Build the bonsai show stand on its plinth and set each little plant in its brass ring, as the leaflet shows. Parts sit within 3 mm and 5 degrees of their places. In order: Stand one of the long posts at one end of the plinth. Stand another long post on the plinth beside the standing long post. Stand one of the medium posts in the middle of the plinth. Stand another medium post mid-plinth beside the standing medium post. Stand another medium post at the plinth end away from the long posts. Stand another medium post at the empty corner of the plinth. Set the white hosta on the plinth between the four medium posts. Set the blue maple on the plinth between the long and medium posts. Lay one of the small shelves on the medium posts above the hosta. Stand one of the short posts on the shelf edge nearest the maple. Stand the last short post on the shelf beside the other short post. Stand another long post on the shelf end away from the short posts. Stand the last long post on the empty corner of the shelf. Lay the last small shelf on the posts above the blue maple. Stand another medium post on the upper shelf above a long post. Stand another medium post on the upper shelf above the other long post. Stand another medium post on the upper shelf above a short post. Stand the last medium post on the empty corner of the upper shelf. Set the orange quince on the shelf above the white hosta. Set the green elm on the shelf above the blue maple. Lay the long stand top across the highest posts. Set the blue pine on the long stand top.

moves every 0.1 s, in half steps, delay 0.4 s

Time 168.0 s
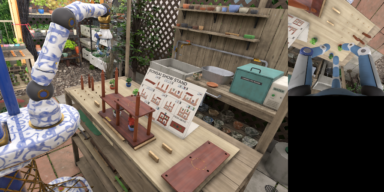C527 R435574539500600499434501575037t500474646i523513646m477513646e412521462

R436608540
R437610536
R443602533
R452588525
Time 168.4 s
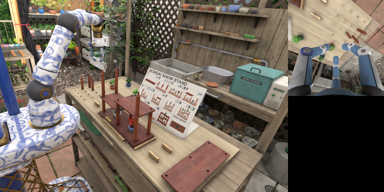C527 R420593552500600499434501575037t500474646i523513646m477513646e411526472

R470564516
R485542508
R496524502
R498514499
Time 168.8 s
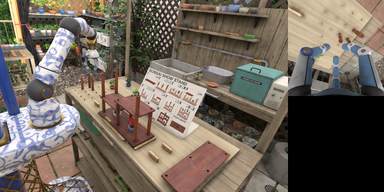C527 R408614559500600499434501575037t500474646i523513646m477513646e410531481

R500506500
hold
hold
hold
